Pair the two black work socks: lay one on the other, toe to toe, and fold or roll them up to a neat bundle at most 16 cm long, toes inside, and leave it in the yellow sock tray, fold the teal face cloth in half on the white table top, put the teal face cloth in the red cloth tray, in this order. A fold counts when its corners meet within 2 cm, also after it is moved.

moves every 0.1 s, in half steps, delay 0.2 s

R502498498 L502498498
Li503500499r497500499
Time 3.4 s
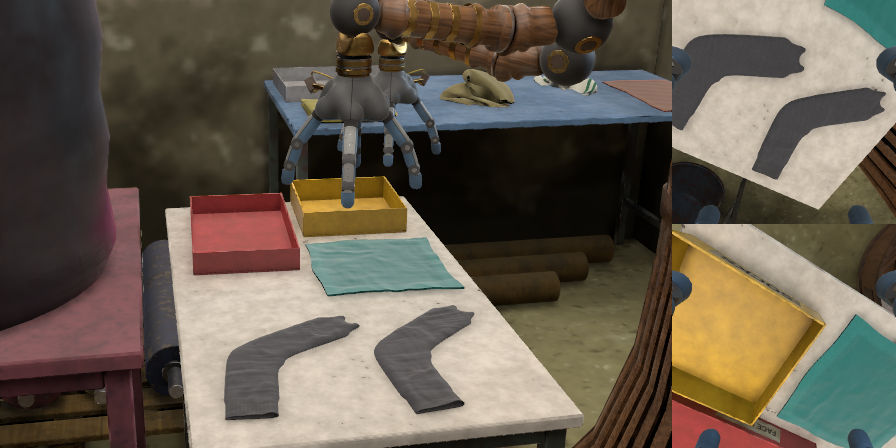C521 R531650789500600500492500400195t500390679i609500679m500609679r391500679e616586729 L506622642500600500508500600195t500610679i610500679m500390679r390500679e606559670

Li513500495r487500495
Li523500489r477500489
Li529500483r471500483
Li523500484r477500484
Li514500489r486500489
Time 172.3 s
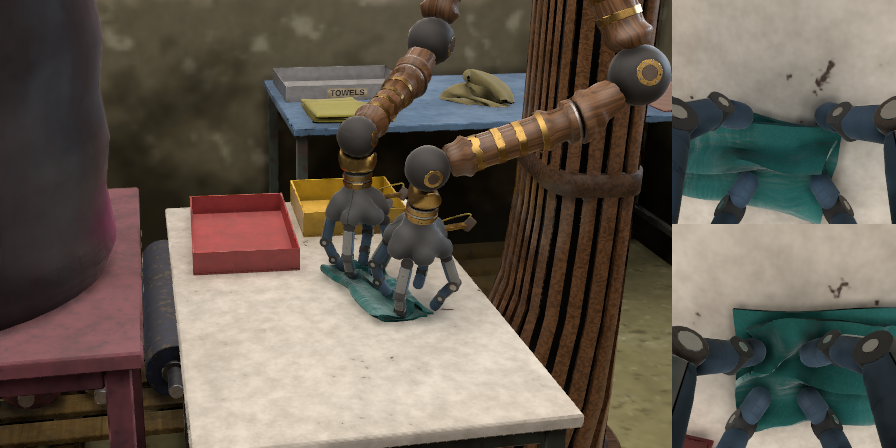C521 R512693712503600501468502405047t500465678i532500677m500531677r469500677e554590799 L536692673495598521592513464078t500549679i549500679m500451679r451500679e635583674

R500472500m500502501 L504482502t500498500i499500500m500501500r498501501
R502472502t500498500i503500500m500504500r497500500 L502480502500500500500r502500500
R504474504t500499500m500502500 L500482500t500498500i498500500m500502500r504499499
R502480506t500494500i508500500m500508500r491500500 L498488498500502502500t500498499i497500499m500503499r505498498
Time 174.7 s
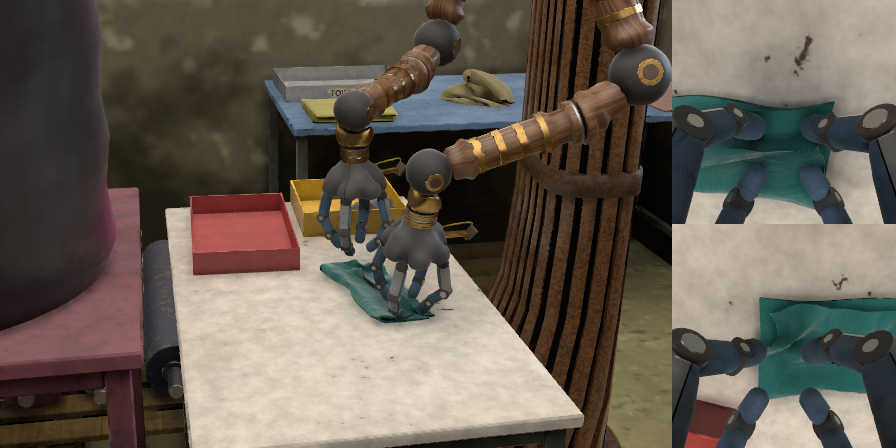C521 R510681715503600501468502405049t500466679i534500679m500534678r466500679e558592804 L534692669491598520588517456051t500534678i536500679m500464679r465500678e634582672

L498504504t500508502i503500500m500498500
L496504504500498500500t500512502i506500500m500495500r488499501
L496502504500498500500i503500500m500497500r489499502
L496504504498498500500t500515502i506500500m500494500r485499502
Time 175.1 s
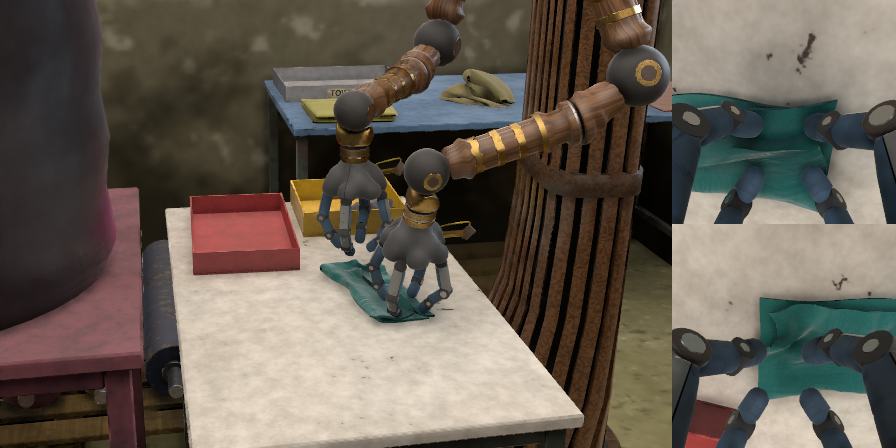C521 R510681715503600501468502405049t500466679i534500679m500534678r466500679e558592804 L533692669491598519589516456057t500538677i539500679m500461679r462501677e633583673

L498504502i503500500m500496500r488499502
L498504502500498500500t500516502i506500500m500494500r484498502
L498504504500498500500
L498504504t500516502i506500500m500494500r485498501
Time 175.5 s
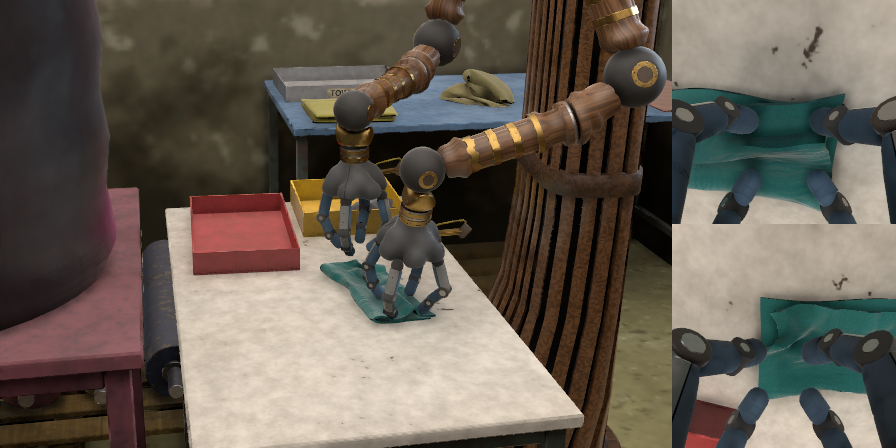C521 R510681715503600501468502405049t500466679i534500679m500534678r466500679e558592804 L531692670492598518589515457071t500546677i545500679m500455679r454501678e632584674

L498504502498498500500t500515502i505500500m500495500r486498501
L498504502t500516502i506500500m500494500r485498501
L498506502500498500500t500515502i505500500m500495500r487498501
L500506502500498500500t500515502i505500500m500495500r488499501
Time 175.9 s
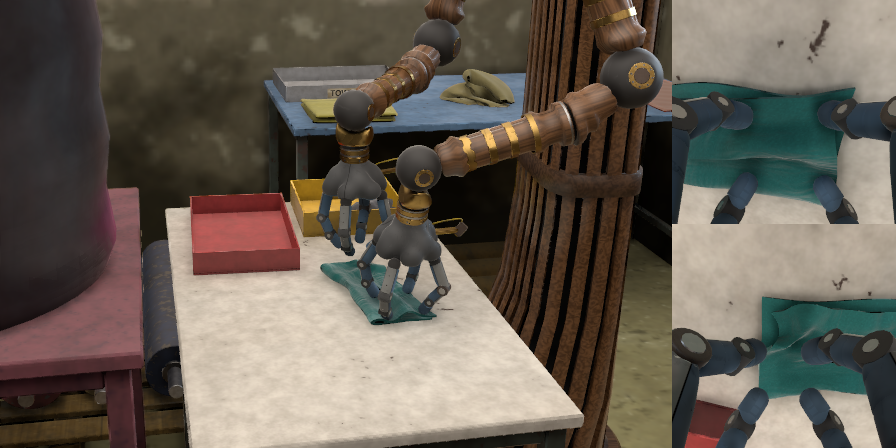C521 R510681715503600501468502405049t500466679i534500679m500534678r466500679e558592804 L530692670492598516590514459086t500555678i551500679m500449679r444500678e631584674

L500506502500498500500t500516502i506500500m500494500r488499501
L500506502500498500500
L500506502500498500500t500515501i505500500m500494500r490499501
L500506502t500514501i504500500r491499501
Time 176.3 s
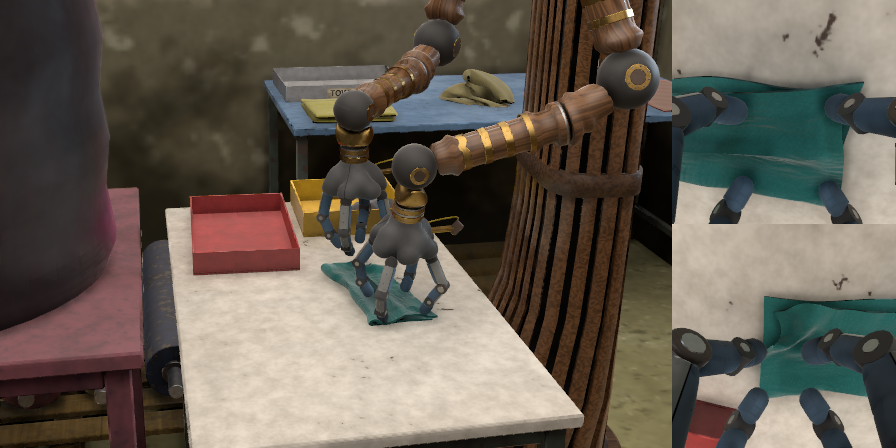C521 R510681715503600501468502405049t500466679i534500679m500534678r466500679e558592804 L529692671493599515591513460099t500562679i557500679m500443679r436500678e630585675

L498506504500498500500t500515501i505500500m500495500r490499501
L498506504i505500500m500496500r489498501
L498506502500498502500t500513500i506500500m500494500r488497500
L500506502t500512500i505500500r489497500
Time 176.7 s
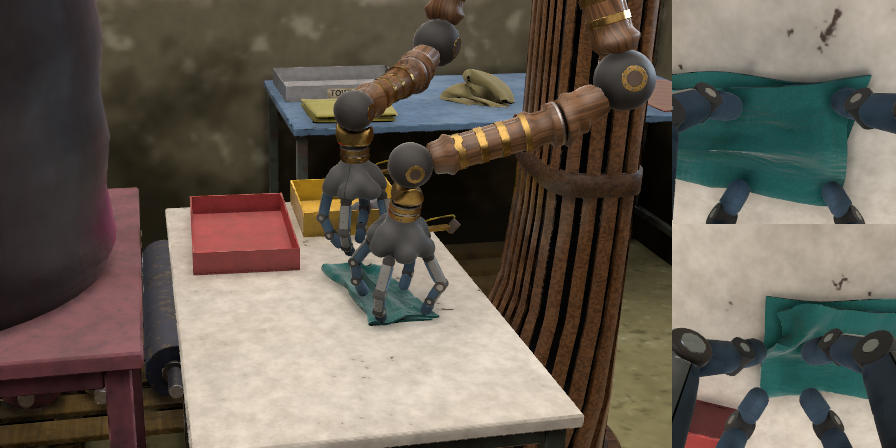C521 R510681715503600501468502405049t500466679i534500679m500534678r466500679e558592804 L527692671494599514591511461113t500570679i563500679m500437679r432501679e628586676

L500506502502498500500i504500500m500496500r489497500
L500506502t500502500i493500499m500507499r504498500
Lt500486498i477500496m500523496r523499497
Lt500472495i461500490m500539490r540499491
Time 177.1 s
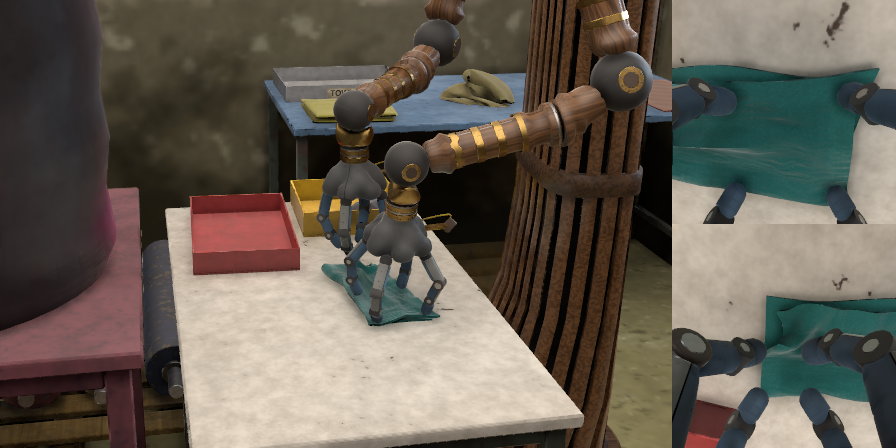C521 R510681715503600501468502405049t500466679i534500679m500534678r466500679e558592804 L526692671494599513592510462121t500574679i567500679m500433679r428501679e627586676

L502504504t500465492i458500485m500541485r546500486
Lt500475494i473500491m500527491r530500491
Lt500489499i491500500m500509500r510500499
L502498502500500502500t500501504i506500508m500494508r494500507
